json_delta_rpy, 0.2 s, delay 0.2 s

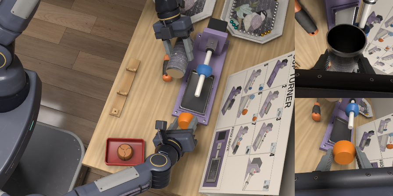R 651 185 951, 17 85 -49, 84 14 52, 49. L 584 372 997, 47 -51 -72, 83 -3 56, 56. Camera 630 -198 1948, -10 39 -92, 96 29 2

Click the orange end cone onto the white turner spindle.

{"right": {"position": {"x": 1.4, "y": 15.0, "z": 0.4}, "rotation": {"roll": 5.8, "pitch": -0.2, "yaw": 0.1}, "grip": 0.36}, "left": {"grip": 0.42}}
